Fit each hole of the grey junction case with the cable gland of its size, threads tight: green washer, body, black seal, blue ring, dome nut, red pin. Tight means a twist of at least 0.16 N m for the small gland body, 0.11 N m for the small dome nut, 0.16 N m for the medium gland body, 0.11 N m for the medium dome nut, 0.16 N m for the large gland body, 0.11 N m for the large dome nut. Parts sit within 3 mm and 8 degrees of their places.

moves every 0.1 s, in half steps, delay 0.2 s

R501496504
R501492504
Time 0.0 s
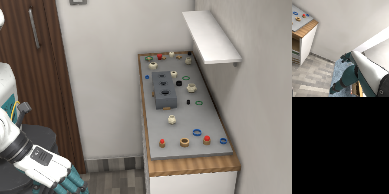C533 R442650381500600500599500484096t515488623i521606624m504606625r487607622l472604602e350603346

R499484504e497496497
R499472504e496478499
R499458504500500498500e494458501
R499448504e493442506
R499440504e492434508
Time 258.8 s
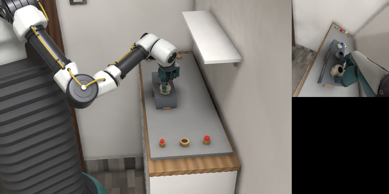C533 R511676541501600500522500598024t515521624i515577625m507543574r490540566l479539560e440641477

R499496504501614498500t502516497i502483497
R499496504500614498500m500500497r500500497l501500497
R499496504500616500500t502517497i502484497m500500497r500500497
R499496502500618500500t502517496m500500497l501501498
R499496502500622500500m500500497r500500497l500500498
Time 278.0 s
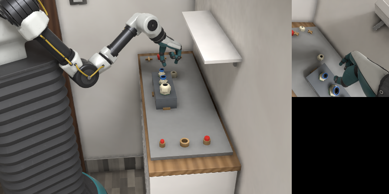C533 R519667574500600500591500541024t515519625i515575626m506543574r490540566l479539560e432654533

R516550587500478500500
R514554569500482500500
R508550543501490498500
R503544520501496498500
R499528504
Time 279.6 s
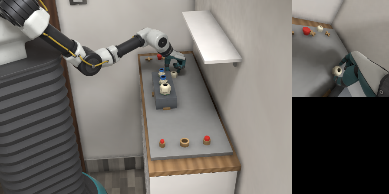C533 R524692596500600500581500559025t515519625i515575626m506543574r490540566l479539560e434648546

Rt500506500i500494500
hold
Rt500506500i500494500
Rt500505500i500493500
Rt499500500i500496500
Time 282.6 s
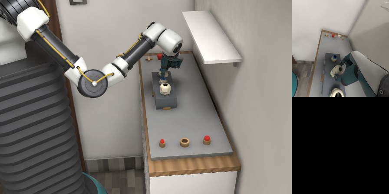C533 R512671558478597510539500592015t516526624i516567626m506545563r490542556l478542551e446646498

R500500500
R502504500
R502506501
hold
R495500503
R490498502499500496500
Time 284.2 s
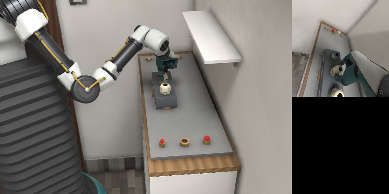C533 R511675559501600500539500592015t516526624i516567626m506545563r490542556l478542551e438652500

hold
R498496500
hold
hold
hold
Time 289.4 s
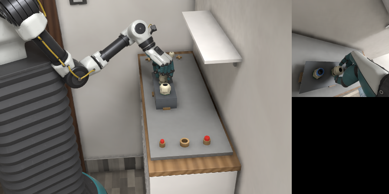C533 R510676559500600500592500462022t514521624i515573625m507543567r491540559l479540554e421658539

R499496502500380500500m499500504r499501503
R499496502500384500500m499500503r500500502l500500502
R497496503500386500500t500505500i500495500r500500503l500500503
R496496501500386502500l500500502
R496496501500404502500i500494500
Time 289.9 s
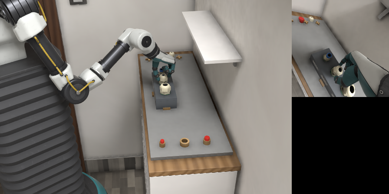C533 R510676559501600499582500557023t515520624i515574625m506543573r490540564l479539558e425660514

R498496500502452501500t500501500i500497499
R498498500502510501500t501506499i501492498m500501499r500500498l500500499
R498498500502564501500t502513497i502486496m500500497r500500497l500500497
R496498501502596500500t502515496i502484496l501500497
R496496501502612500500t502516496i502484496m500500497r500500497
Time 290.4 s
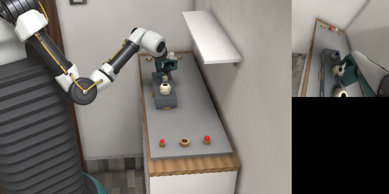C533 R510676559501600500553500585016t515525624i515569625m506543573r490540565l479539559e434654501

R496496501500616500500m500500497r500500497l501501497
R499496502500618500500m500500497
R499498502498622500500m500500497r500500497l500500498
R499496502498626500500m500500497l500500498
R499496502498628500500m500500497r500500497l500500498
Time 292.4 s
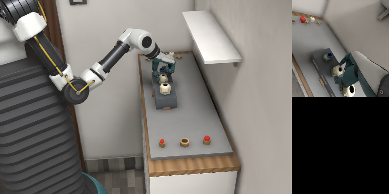C533 R510676559501600499581500558024t515520624i516574625m506543573r490540564l478540557e425660513

R498496500502440501500t500501500
R498496500t500506499i500492498m500500498r500500499l501500499
Rt501513497i501486496m500500497r500500497l501500497
Rt501516496i502484496m500500497
Ri502484496m500500497r500500497l501500497
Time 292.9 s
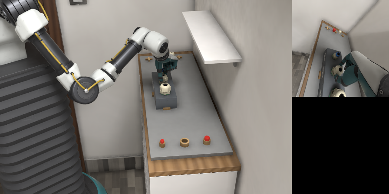C533 R510676559501600500539500592016t515525624i515569625m506543573r490540565l479539559e436653500

Rm500500497r500500497
Rm500500497l500501498
Rm500500497r500500497l500500498
hold
Rm500500497r499500497l500501498
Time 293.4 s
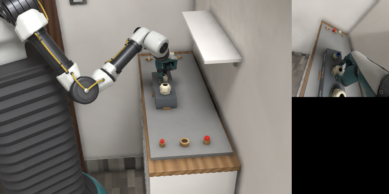C533 R510676559501600500539499592015t515526624i515568625m506543568r491540561l479539554e437653500

hold
hold
R498496499500514500500m500501498r500501499l500501499
R498496499500532500500
R498496500500564500500
R498496500500592500500m500501499r500501499l500501499
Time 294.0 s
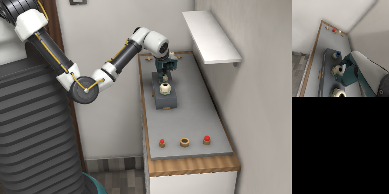C533 R510676559501600500541499591015t515526624i515568625m506544564r490540557l478541552e436653500

R498496500500608500500
R498496500500612498500
R498496500498616499500r500502499
R498496500498620500500
R498496500498626500500
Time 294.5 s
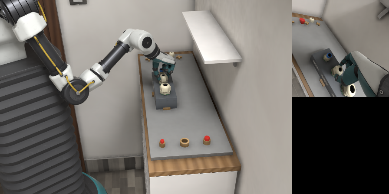C533 R510676559500600501591499541016t516526624i515568625m506545562r490542556l478542551e424661515

R498496500498626500500
R498496500498626500500
R498496500500626500500i502486496
R498496500498590499500t500507499i501493499
R498496500498530499500t501500500i500501500
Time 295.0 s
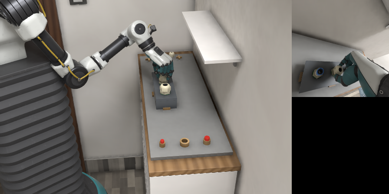C533 R510676559500600501583500444016t515525624i515567625m506545562r490543556l478542551e422657541

R498496499498464500500t501498500i500502500
R498496499500414500500t501496500i500504500
R498498499500386500500
R496496499500374500500
R496496501500374500500i500501500
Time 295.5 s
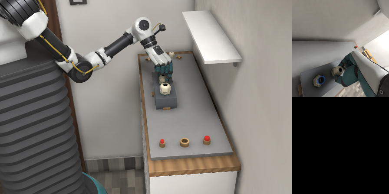C533 R510676559500600500575500434020t515522624i515570625m506545562r490543556l478542551e423655543

R499496502500378498500
R499496502500380498500m500500501r500499501l500500501
R499496502500382500500i500501500m500499505r500498504l500498504
R497496503500384500500t500505500i500496500m500498512r500497510l501497509
R496496501502386501500t500504500
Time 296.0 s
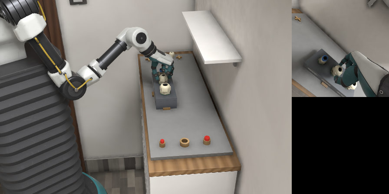C533 R510676559501600499596500529023t515520624i515572625m506545563r490543556l478542551e422661520

R496496501502398501500t500504500i500496500m500500506
R496496501502446501500
R497496503502504501500t500509498i501489497m500500498r500501498l500500498
R495498503502560501500t501514497i502483496m500500497r500500497l501500497
R494498501502592500500t502515496i503483496m500500497r500500497
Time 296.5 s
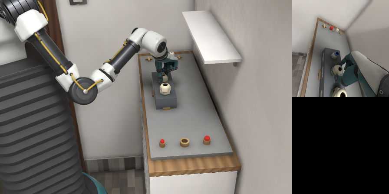C533 R511676559501600499545500590018t515524624i515572626m506543574r490540566l479539560e435654501

R494496501502610500500t503516496i502484496m500500497r500500497l501501497
R495496503500614500500t504516496i502484496m500500497r500500497
R497496505500620500500m500500497r500500497l500500498
R497498505500624500500m500500497r500500497l500500498
R497496505500626500500
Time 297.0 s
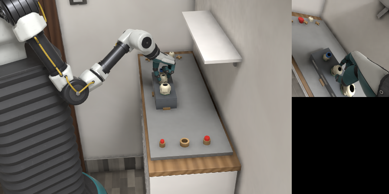C533 R510676558500600500592499540015t513526624i515569625m506543569r490540561l479540555e423661516

R499496504500626500500t505517496m500500497r500501498l500501498
R501496504500628500500
R501496504498626500500t504515497i502486497m500500498
R501496504498584499500t502507499i501494499m500501500
R503496503498526499500t500500499i500501500m500500502r500499501l500499501
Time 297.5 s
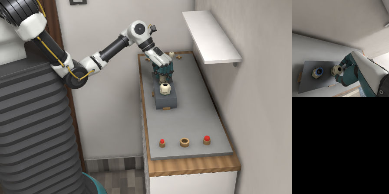C533 R510676558500600501581501442016t514525624i515568625m507543565r491541558l479540552e422657541

R502496501500458500500t501498500i500503500m500500502
R500496502500410500500t501497500i500504500
R498496500500384500500
R496496499500376498500
R498496499500376498500t501498500m500500503r500500502l500500502
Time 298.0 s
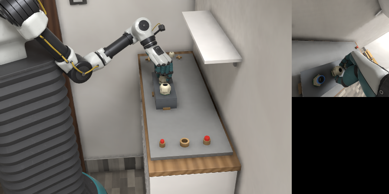C533 R510676559500600500576500435020t513522624i514572625m507544566r491540558l478540553e423656542

R498496500500378498500t502498500i501501500m500500505l500500503
R499496502500380498500m500500506r499501504
R497496503500382500500i500501500r499500504
R496496501500384500500t501505500i500495500m500500503r500500505l501499504
R496496501500386502500i500495500
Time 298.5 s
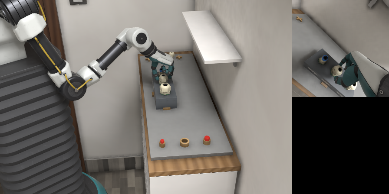C533 R510676559501600499595499531024t515520624i515574625m507543571r490540561l478540556e422661519

R498496500502402501500t500504500i500495500r500500502
R498496500502452501500t500503500i500499500
R498496500502510501500t500501500i501497499
R497498503500564502500t500507499i501491498m500500499r500500498l500501499
R497498503500598502500t501513497i502485496m500500497r500500497l500500497
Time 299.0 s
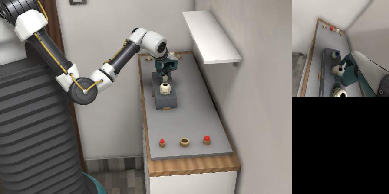C533 R511676559501600500544500590018t515524624i515571626m507543574r490540566l479538560e435653500

R496498501502612500500t501516496i502484496r500500497l501500497
R496498501500616500500t502516496i502484496m500500497r500500497l501501497
R498496500500618500500m500500497r500500497l501501497
R498496500498624500500t503515496m500500497r500500497
R498498500498626500500m500500497r500500497l500500498
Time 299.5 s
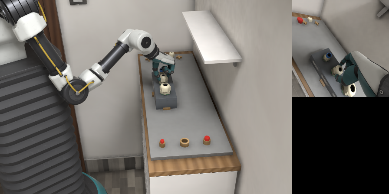C533 R510676559500600501592499538014t514526624i516568625m507543571r490540563l479539556e423661516

R499498502498628500500
R499496502498628500500m500500497r500501497l500500498
R499496502498624500500t503514497i501487497r500501498
R498496500498578499500t501506499i500495499m500500499r499500500l500501500
R500496500498520499500t500499500i500501500m500500502r500499502l500500501
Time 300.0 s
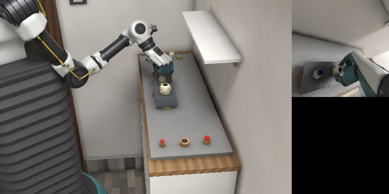C533 R510676559500600501580500440015t514525624i516567625m507543566r490540558l479540553e422656541

R498496500498452500500t501498500i501503500
R498496500500408500500t501496500i501505500
R496498499500382500500
R498496499500376498500
R498496500500376498500
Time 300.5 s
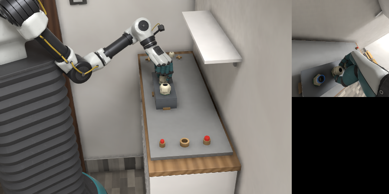C533 R510676559500600500578500437020t515522624i516571625m507543567r490540559l479540553e423656542

R498496500500378498500i499500500m500500503r500500502l500500502
R498496500500380500500t500499500i499501500m500500505
R499496502500382500500m500500505r500501504l500501504
R499496502500384500500t500505500i499496500m500500504r500501505l500499505
R497498503500386502500t500505500
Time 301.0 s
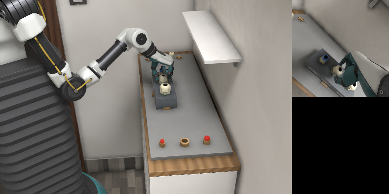C533 R510676559501600500595499532023t515520624i516573625m507543570r490540561l478540555e422661519

R496496501500402502500i500496500
R498494500502440501500t500504500i500495500
Rt500501500i500497500
Rt500507498i501491498m500500499r500500499l501501498
Rt501514496i502486496m500500497r500500497
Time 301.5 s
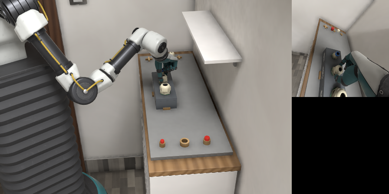C533 R510676559501600499540500591017t515525624i515570625m507543574r490541566l478539560e436653500

Rt501516496i503484495l501500497
R496496501500512500500t501516496i503483495m500500497r500500497l500500497
R496496501500526500500m500500497r499500497
R496498501500556500500m500500497l500500498
R496498501500586500500m500500497r500500497l501501498
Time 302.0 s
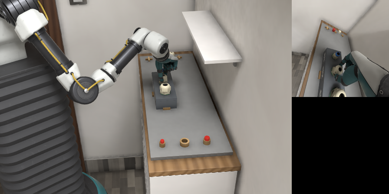C533 R510676559501600500541499591014t515526624i515568625m507543571r491540563l479539556e436653500

R496496501500608500500
R496496501500614500500t503516496m500500497r500501497l500501498
R498498500500616500500
R499498502500620500500
R499496502498624500500i502484496m500501498r500501498l500501498
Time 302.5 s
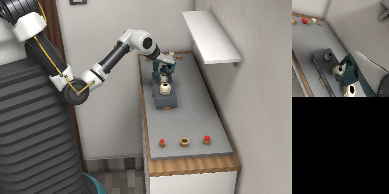C533 R510676559500600501590499544014t514526624i516568625m507543566r490541559l479541553e424660514

R499496502498626500500
R499496502498626500500
R499498502498626500500
R499496502498598499500t502509498i501491498r500501500
R498496500498544499500t501501500i500499500r500500501
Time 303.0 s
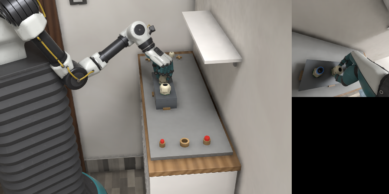C533 R510676559500600501585500447015t514526624i516567625m507544563r490542556l478542551e421657540

R500496500498478500500t501498500i500502500r500499500
R498496500500424502500t501496500i500504500
R498498499498392500500t500496500i500504500
R496498499500376498500t500497500i500503500r500501500
R498496500500374498500
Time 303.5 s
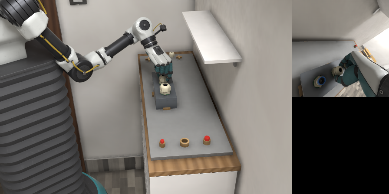C533 R510676559500600500572500431019t515523624i516570625m507544563r490541556l478542551e424655543

R498496500500376498500m500499503r500499502l500499501
R498496500500378500500i500501500m500500506r500499504l500499503
R496496501500382500500m500499507l501498506
R497496503500384500500t500505500i499495500m499500508r499499508l501498508
R497496503500384500500
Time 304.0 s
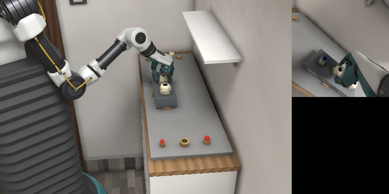C533 R510677559501600500597499525023t514520624i516573625m507544566r491541558l478541552e421661521

R496496501500392502500i500495500
R498496500502436501500t500504500i500501500
R498496500502492501500t501502500i501495499
R497498503502550501500t501508498i501488497m500500498r500501498l500500498
R497498503502588500500t501514496i502482495m500500497r500500497l501500497
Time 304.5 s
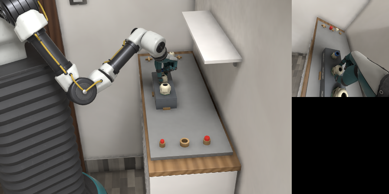C533 R510676559501600499545500589017t515525624i515571626m506543574r490540566l479539560e435654501

R496498501500610500500t502516496m500500497
R496496501500616500500i502484496m500500497r500500497l501501497
R498496500500618500500m500500497r500500497
R498496500500622500500m500500497l500500498
R498496500500626500500m500500497r500501497l500500498
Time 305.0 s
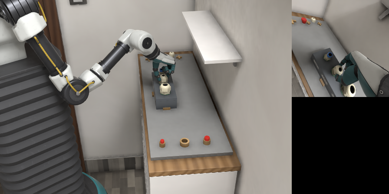C533 R510677559500600500590499543014t514526624i515568625m506543570r490540563l479539557e424661515

R499496502498628500500
R499496502498628500500m500500497r500501497l500501498
R499496502498628500500
R498496500498596499500t501508498i501492498m500500499r500500499
R498496500498538499500t501500500i501500500m500500502r500500501l500499501
